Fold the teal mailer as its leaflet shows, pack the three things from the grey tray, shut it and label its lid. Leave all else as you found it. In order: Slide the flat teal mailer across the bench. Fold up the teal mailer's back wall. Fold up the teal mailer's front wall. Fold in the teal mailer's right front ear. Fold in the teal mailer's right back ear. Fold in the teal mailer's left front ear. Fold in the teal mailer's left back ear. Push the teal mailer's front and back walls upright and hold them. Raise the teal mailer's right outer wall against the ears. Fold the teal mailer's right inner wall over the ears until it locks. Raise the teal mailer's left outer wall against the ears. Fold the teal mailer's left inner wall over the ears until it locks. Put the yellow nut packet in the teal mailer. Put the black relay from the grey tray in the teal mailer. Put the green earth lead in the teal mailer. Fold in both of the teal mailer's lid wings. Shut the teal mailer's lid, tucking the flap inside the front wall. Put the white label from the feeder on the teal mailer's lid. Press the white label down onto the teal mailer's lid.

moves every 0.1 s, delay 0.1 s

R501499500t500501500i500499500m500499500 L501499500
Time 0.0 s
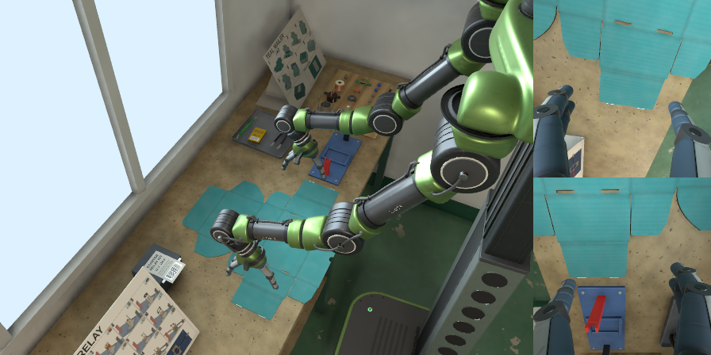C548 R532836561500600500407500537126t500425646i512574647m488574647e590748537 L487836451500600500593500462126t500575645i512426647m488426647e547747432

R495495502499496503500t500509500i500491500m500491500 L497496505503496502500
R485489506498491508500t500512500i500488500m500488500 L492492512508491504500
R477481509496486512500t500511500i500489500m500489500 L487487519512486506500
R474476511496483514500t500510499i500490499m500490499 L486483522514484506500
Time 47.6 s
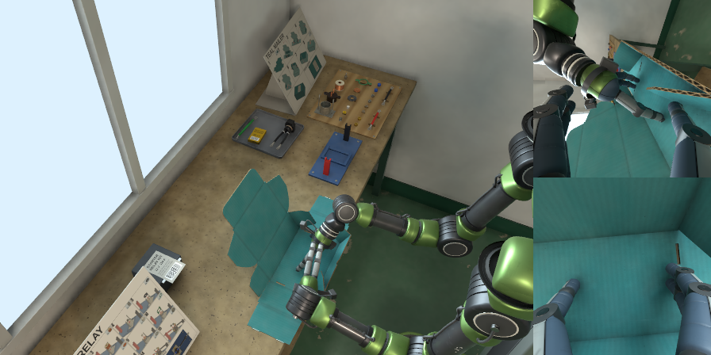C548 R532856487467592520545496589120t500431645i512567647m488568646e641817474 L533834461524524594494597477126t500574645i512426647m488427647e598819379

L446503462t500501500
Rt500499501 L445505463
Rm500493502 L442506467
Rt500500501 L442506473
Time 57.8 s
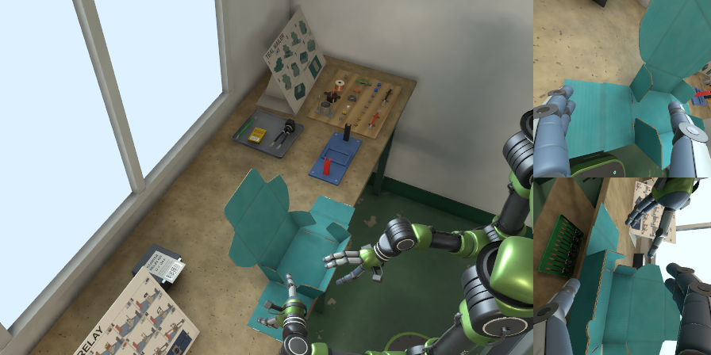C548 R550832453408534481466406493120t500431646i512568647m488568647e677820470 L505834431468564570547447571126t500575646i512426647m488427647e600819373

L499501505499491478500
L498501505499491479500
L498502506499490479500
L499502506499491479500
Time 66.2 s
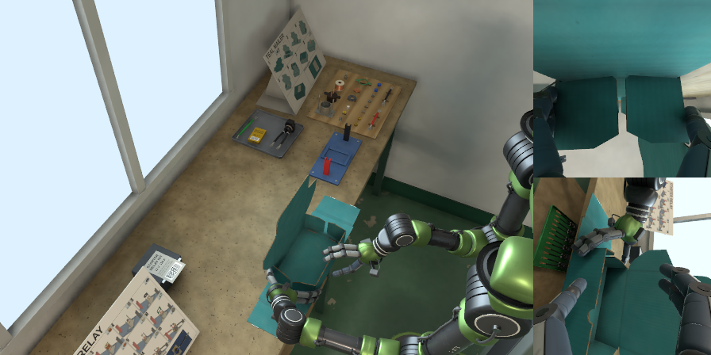C548 R549827459406533489467406495097t500443646i512557647m488557647e676820470 L520851457537553576414488550126t500590636i512413638m488413638e596819378

R518481552503511502500t500505500i500496500m500496500 Lt500493504i500508504m500505503
R517482553502512501500t500504500i500496500m500496500 Lt500493504i500508504m500506503
R516484553502512501500 Lt500495503m500505503
R513488554501512501500t500511500i500492500m500492500 Lt500497502i500506503m500503502
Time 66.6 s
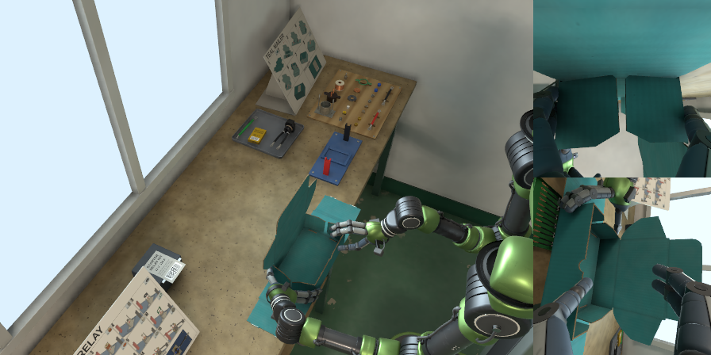C548 R555821478405532502468405496082t500450645i512549647m488549647e682819468 L519851457537553576414488550126t500589637i512414639m488414639e595819378

R511495555501511500500t500503500i500499500m500499500 Lt500498501m500502501
R506505554500511500500t500499500i500499500m500500499 Lt500499501i500504502m500501500
R500518550499511500500m500502500 Li500503502
R493530543497511501500i500501500 Lt500499501i500502501m500499500
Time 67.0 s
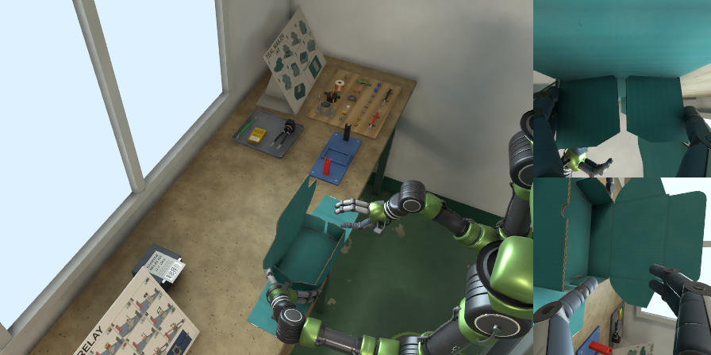C548 R559819497406531515468405499073t500456646i512546647m488546647e680819465 L519851457537553576414488550126t500590636i512414639m488415639e595819378

R488540536496510502500
R488536526496508502500 Li500501500
R493522515
R498508505499502500500 Lt500499500i500501500
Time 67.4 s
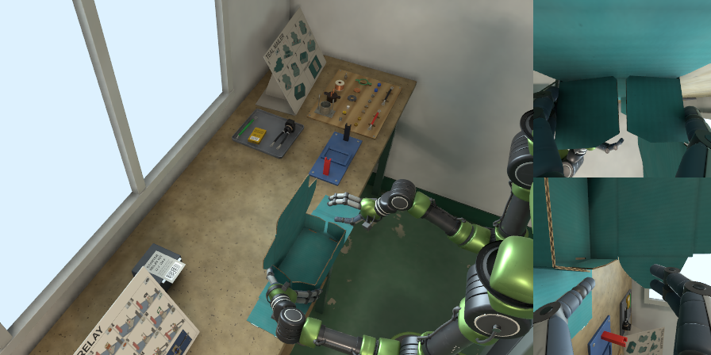C548 R555831511408531524470405507076t500453646i512546647m488547647e677819464 L519851457537553576414488550126t500590636i512413639m488413639e596819378

Li500501500m500501500
hold
Lt500498501i500502501m500502501
R500500500 Lt500496503i500504503m500504502
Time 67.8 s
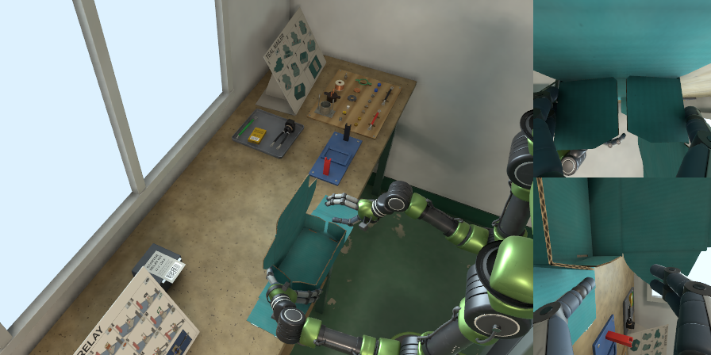C548 R554833512408531525470405508076t500453646i512546647m488547647e676820464 L519852457537553576414488550126t500590635i512413638m488413638e596819378

R492503504500501500500 Lt500492505i500507504m500506504
R482507508500502500500 Lt500490506i500509505m500508504
R475509508500502500500 Lt500493504i500507504m500505503
R474510504500502500500 Lt500493504i500508504m500505502
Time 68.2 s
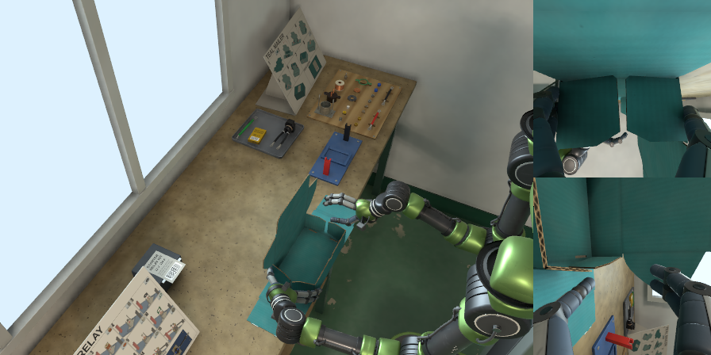C548 R552834513409531526470405509076t500453646i512546647m488547647e674820466 L519851457537553576414488550126t500588637i512414639m488415640e596819378

R477509493 Lt500486506i500514506m500510504
R481509483500501500500 Lt500480508i500519507m500515506
R488506483 Lt500480508
Rt500499500 Li500519508
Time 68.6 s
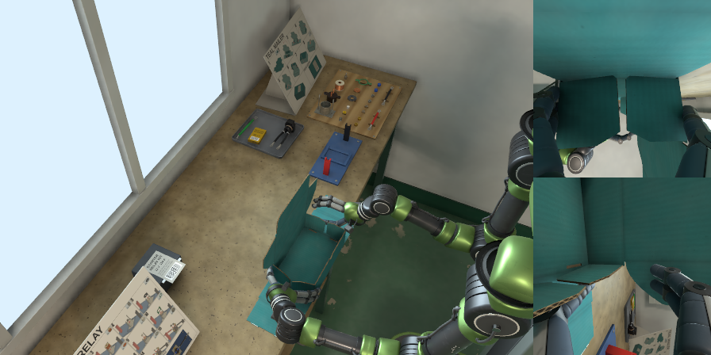C548 R543837513409531528470405509076t500454645i512546647m488547647e668820469 L519851457537553576414488550126t500587637i512415640m488417640e596819378

Li500520508
Rt500496500
hold
Rt500495500
hold
Rt500494500
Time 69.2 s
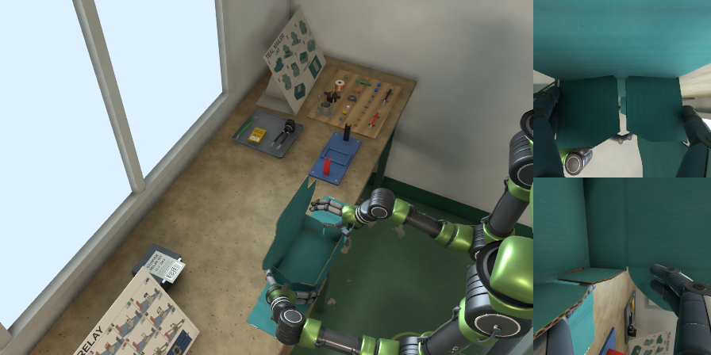C548 R542838511409531529470405508075t500455645i512546647m488547647e667820469 L519851457537553577414488549126t500587637i512415639m488417640e596819378

hold
Rt500493500 Lt500482508i500522508
hold
R500501498t500493500
R504499507
R509497518t500493500
R517494526
R524492526t500501500
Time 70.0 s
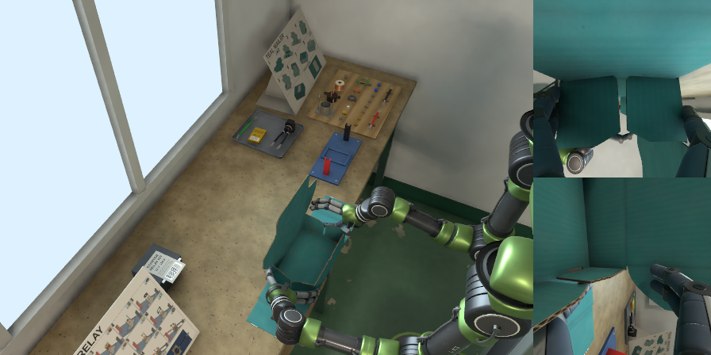C548 R543838513409531528470405508081t500449646i512546647m488547647e667820469 L519851457537553576414488550126t500587637i512415640m488417640e596819378

R537492511t500504500
R548493495t500502500i500499500m500498500 Lt500483508i500523509m500512506
R546499491494498503500t500504500
R536505496487496506500t500505500i500496500m500496500
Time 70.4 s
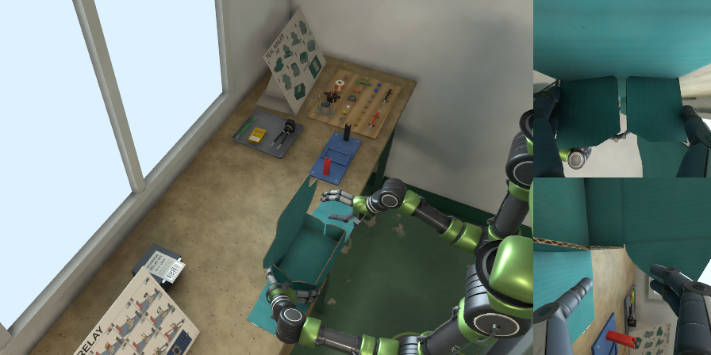C548 R554835518409531528470405509079t500450646i512546647m488546647e674820465 L519851457537553576414488550126t500587637i512416640m488417640e596819378

R526509503482494508500t500502500i500499500m500499500
R522511506481494509500t500505500i500496500m500496500
R522511506481494510500t500501500i500501500m500501500
R523512504481494510500 Li500521508m500510504
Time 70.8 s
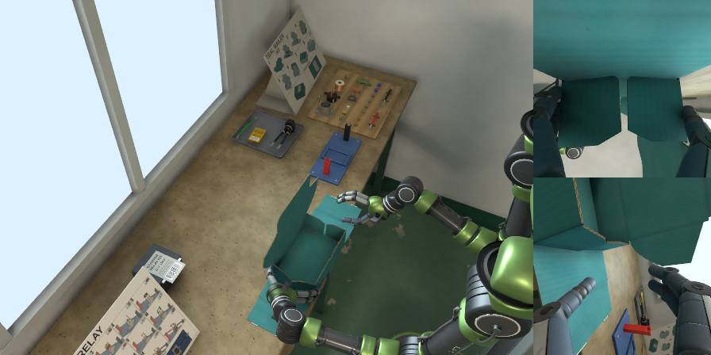C548 R565838518406528517477406525073t500454646i512544647m488544647e679819458 L519851457537553576414488550126t500588637i512417641m488418641e595819378

R523512503481495511500t500499500
R522513502481495512500t500499500
R522515501481497513500
R522517500481498513500 L501500500501500500500
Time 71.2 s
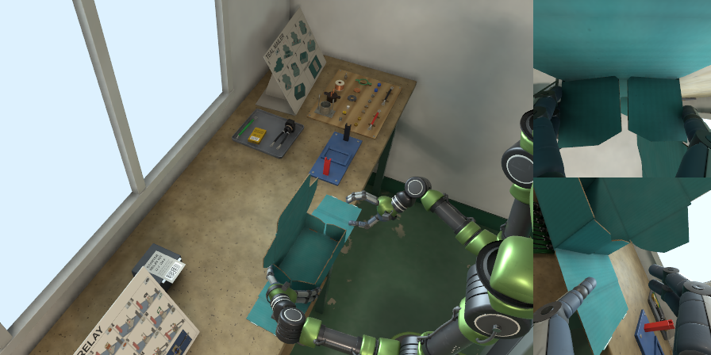C548 R572842518402518505486412545073t500455646i512545647m488545647e677819455 L519851457537553576414488550126t500588637i512417641m488418641e595819378

R521520498481499513500
R520522496482500513500
R518524495482502514500
R516526494482504514500
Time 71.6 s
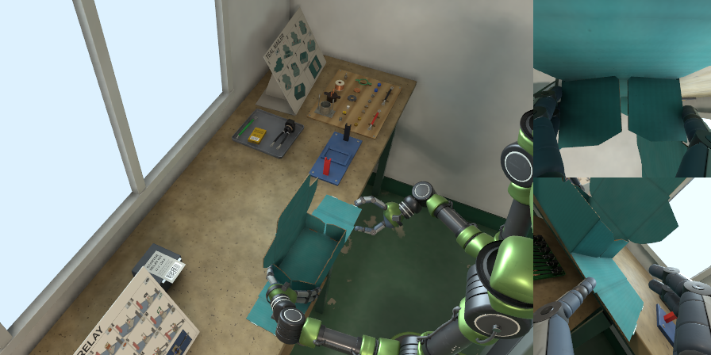C548 R580849518400503501499423564073t500454646i512545647m488545647e674819453 L519851457537552577414488550126t500588637i512417641m488418641e595819378

R512527492482506513500
R509527491482507512500 Li500522508m500509504
R505527490483509511500
R501527491483511510500
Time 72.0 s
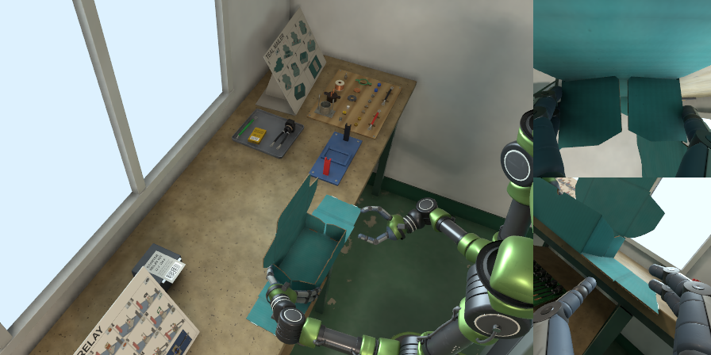C548 R584857516401487508514440579073t500454646i512545647m488545647e673819453 L519851457537552577414488550126t500588637i512417641m488418641e595819378

R496526491483512508500
R492525492482512507500
R489522493482512505500
R486520494482513504500
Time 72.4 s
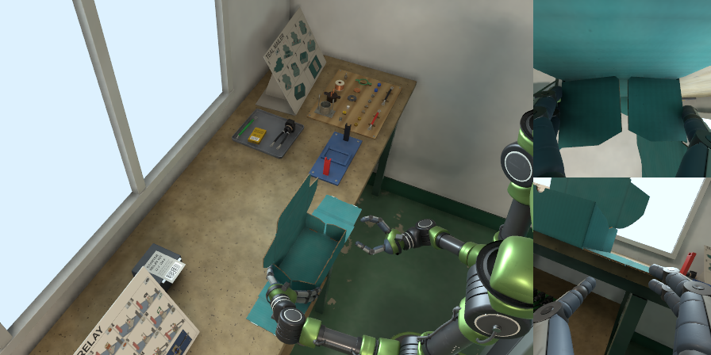C548 R583866513405479525532460586073t500454646i512545647m488545647e674819454 L519851457537552577414488550126t500588637i512417641m488418641e595819378

R485517495482513502500 Li500523508m500508503
R485515496481513500500
R488511497481513499500
R491507497481513497500
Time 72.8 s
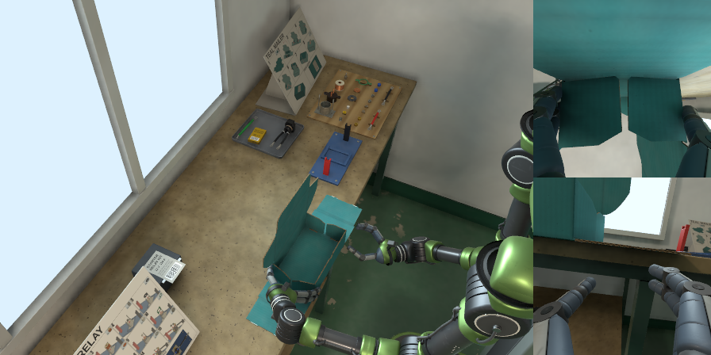C548 R578873512412484544547480586073t500454646i512545647m488545647e677819457 L519851457537552576414488550126t500587637i512417641m488418641e595819378

R496502498481512495500
R500498498481511494500
R506493499481510493500
R510490501481510493500
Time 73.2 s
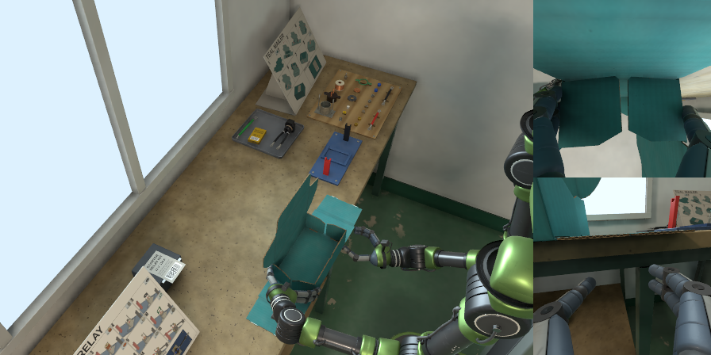C548 R576875512419500559559497581073t500454646i512545647m488545647e684818457 L519851457537552576414488550126t500587637i512417641m488418641e595819378

R515487503481509492500
R517486505481509492500
R520485505481509492500
R520484505482509493500
